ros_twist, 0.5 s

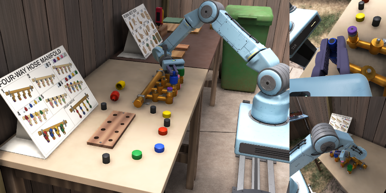R 500 -44 116, -49 85 -18, 87 50 0, 14. Camera 204 1311 662, 27 -86 -44, -95 -30 0

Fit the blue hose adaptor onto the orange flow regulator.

twist: {linear: {x: 0.000, y: 0.000, z: -0.032}, angular: {x: 0.00, y: 0.00, z: 0.00}}
gripper: {position: 0.005}
